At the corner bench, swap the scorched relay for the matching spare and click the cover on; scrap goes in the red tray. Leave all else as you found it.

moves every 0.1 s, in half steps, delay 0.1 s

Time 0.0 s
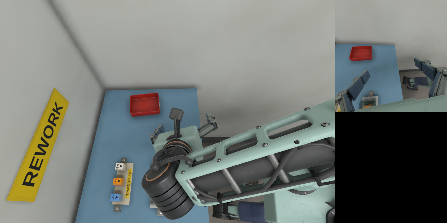C560 R508616309514568572595470509138e574526272

hold
B495500500
B484500500
B469500500
B455500500
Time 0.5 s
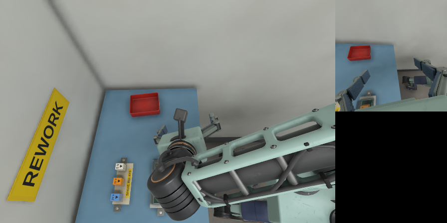C560 R514616308515568572595470509138e580526271

B446500500
B443500500
B446500500
B454500500
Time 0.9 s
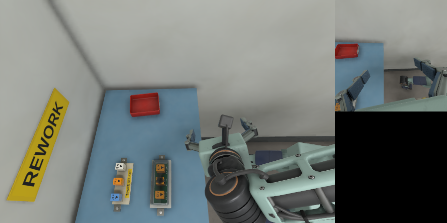C560 R535616304514568572595470509138e598526267

B465500500
B481500500
hold
hold
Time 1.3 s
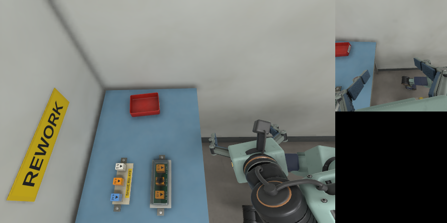C560 R548616301514568572595471509138e614526264

hold
hold
hold
hold
R496500500
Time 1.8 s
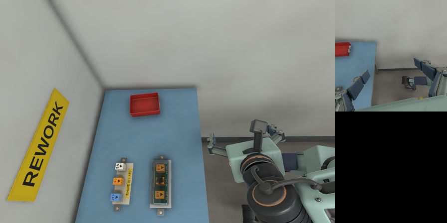C560 R547616301514568572595470509138e613526264

R485498495503498501500
R468494488507496502500
R449492478510496503500
R432494472512494504500e446520488
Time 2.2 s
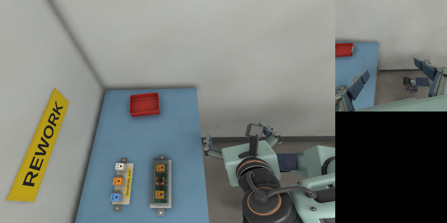C560 R541615299512565575595471509138e608528262

R421496465514492508500e436526490
R411502456514492510500e429534486
R405508446514492510500e423544482
R401516441512492510500e419552483
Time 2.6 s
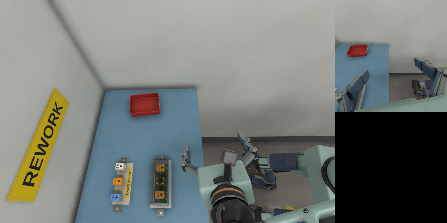C560 R522615289505557582596475511138e592535259

R402522438509494514500e419558488
R409530438506496515500e420562491
R416538441502498516500e423568494
R425544449499502515500e430572496
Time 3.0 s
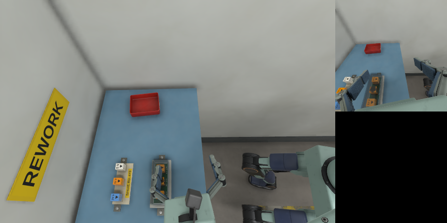C560 R502621276498554584598484512138e574549256

R436546460499506515500e435576498
R448546468497508514500e445572501
R459544477496510512500e455566504
R467540487496510512500e460560506
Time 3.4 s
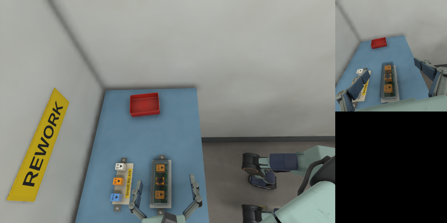C560 R491631269499555583600494505138e562566256

R476536494497510510500e470550507
R485530499496510506500e479540506
R491522499498508505500e486528503
R496512500499504503500e493516503
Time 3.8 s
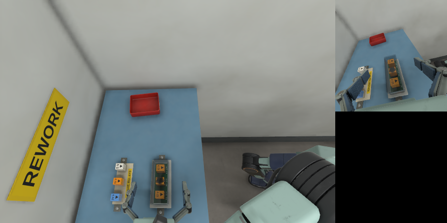C560 R487637268502557582600499498138e557574257

R497504499
hold
hold
R501506508500500500460
R499512515500498500460e502492506
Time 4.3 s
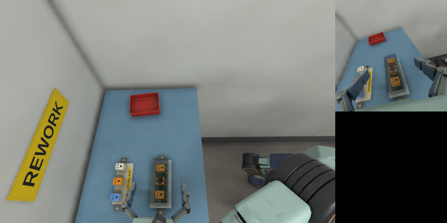C560 R487638268502557582600500497138e556576258

R498524524500498500460e504490505
R498532524500498500460
R500540517500500500461
R501540508
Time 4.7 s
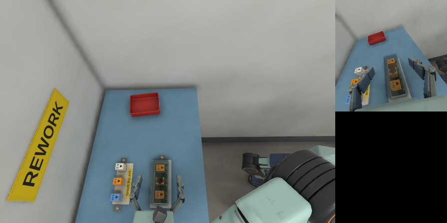C560 R486644273501557582600500499098e556576259

R501532502
R500524500500500500472
R499516498
R499508498
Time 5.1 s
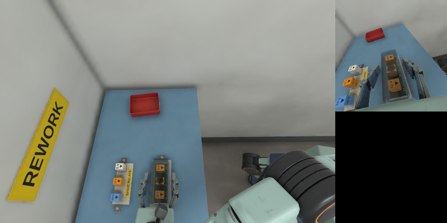C560 R486650273502557582600500498069e555579259

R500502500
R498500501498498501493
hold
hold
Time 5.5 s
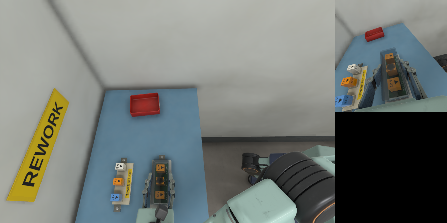C560 R486651273502557582600500498055e555579259

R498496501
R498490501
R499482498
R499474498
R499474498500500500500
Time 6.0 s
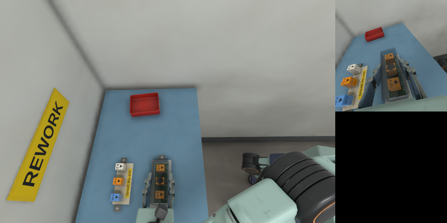C560 R486649273501558582600500499055e556576259

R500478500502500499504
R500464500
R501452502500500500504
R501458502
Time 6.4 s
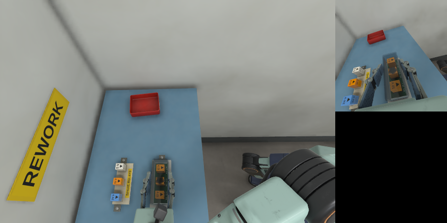C560 R486642273501557582600500499056e557573259

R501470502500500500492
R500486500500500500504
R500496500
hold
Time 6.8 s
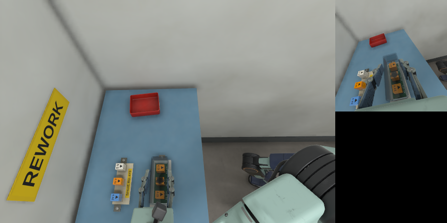C560 R486636273501558582600500499055e558571259

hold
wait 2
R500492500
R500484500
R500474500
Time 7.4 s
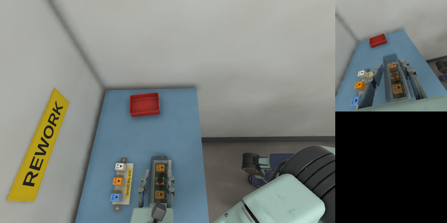C560 R486635273501557582600500499055e558571259

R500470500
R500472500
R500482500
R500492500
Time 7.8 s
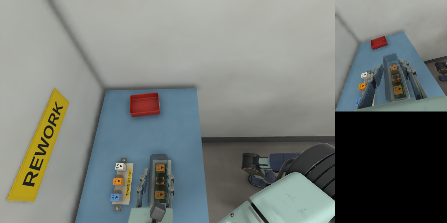C560 R486630273501558582600500499055e559569259

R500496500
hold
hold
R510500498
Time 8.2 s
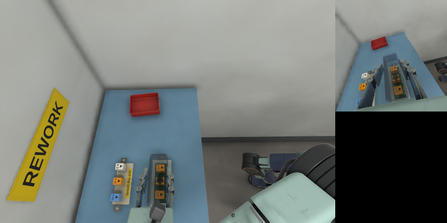C560 R486629273501558582600500499055e560568259

R525500499
R551498498e527454509
R572500499
R589508499497502499500
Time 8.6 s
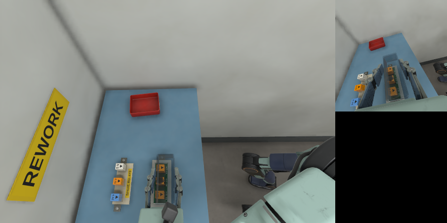C560 R496629273500557582600501499055e565559261

R589522499
R568548498
R542570497
R516570498
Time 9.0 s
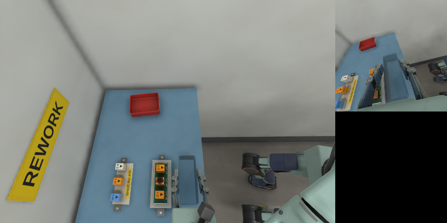C560 R511639273501558581600500499055e569554263

R506554498
R500534500
R501522502
R500510500
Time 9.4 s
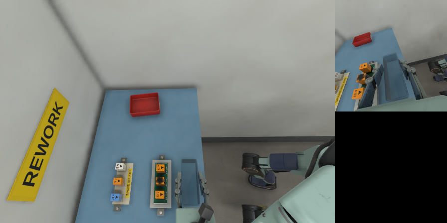C560 R512648273502558581600500498055e566558262

hold
hold
R500502500500500500519
hold
hold
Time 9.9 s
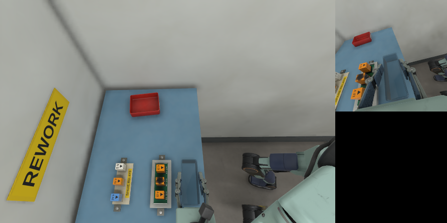C560 R512648273501558581600500498056e566558262

hold
hold
hold
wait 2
R499488498
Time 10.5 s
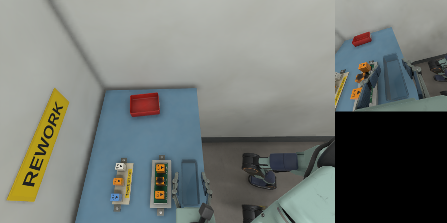C560 R512648273502558581600500498074e566558262

R497476499500498500500
R496466500500488500500
R494466502500480500460
R494478502497472499460e530466519
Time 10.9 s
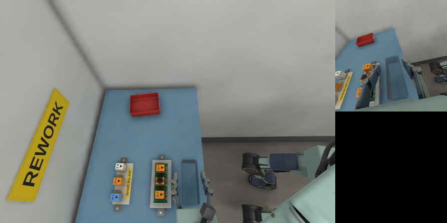C560 R511642273495558581600500506072e570553263

R492490501499466498460e529468519
R492496501500464500466
R491496499500466500500
R489496500498466501500
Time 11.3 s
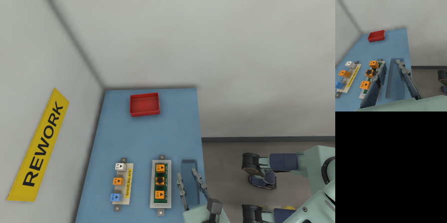C560 R509640273477558578596500529028e575547266

R489498500497464499500
R491498499499464498500
R491496499500466500500
R491496499500466500500
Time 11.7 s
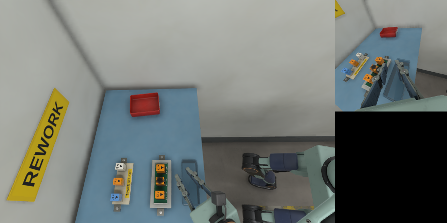C560 R507640273458559569585499553028e583541269

R492498501498466501500
R492498501497464499500
R492496501499464498500
R491496499500466500500
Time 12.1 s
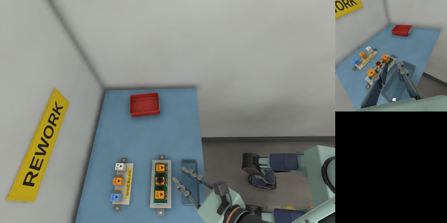C560 R505639273440559553566499575028e594533273

R491498499500466500500
R491496499498464501500
R491496499497464499500
R491496499499464498500
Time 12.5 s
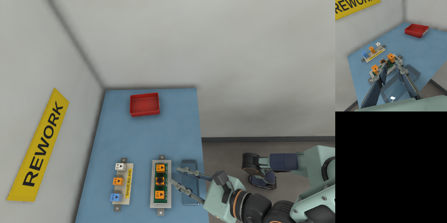C560 R503638272428560535544500590028e603529275

R491498499500464500500
R493498498498466501500
R493496498498466501500
R492496496500466500500
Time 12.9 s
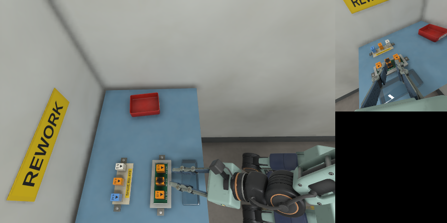C560 R501637272421560515519500598028e609527279

R493498498500470500500
R496498500500480500500e508502533
R497498499500486500500
hold
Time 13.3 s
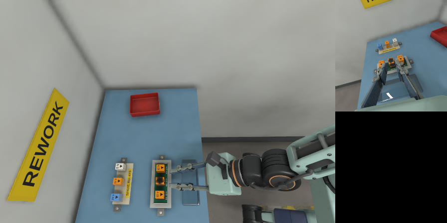C560 R500637272420560502503500600028e611528285

hold
hold
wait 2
R491508499
R483518500e473514525
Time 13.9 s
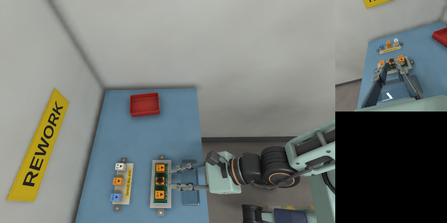C560 R500637272420560501502500600028e611528285

R473526502e460522536
R469530503
R468530501
R472526500
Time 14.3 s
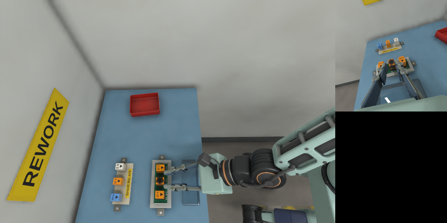C560 R494643272420560502502500600028e600533292

R477520500
R481516501500500500487
R489510500
R494502500
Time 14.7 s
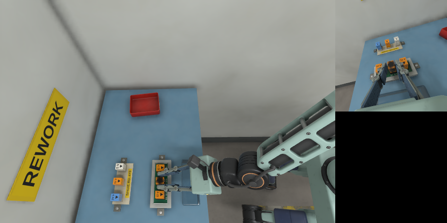C560 R490647272420560501502500600027e596536294

R497500499
hold
hold
R497494499498500501490
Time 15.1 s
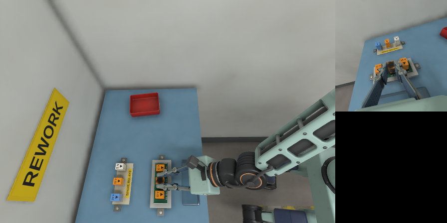C560 R489647272420560502502500600021e595537294

R497488499
R500482500499500503500
R500476500500500504500
R500468500
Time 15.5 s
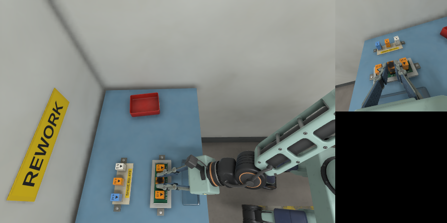C560 R489647272421561501502500600020e596536294

R502458499
R499444498
R504454499500500500500
R502470499
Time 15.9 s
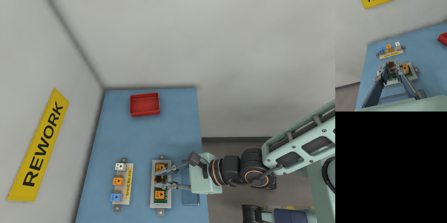C560 R489638272420559501502500600020e602532290

R503476501
R501488502
hold
hold
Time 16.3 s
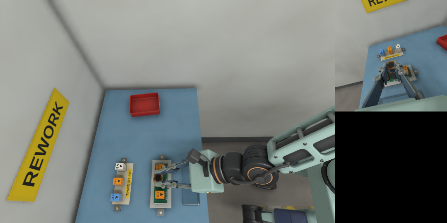C560 R489634272420560501501500600020e605530288

hold
R498502511500504500500
R493500528500506500500
R487498552499512498500
R483498575499518498500
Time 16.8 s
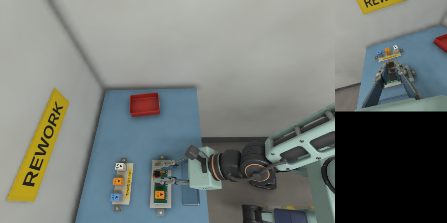C560 R488634277420560504505500600020e605530288

R478500591500522500500
R476500603500524500500
R477498605500524500500
R476498603502524499500
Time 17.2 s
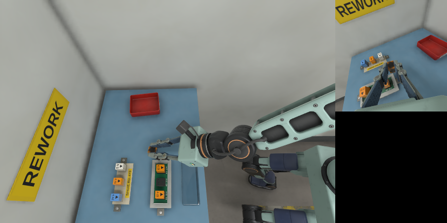C560 R483634300423561518523501597020e602532290

R476500603502526499500
R476502603500526500500
R477504605500526500500
R476508603502524499500
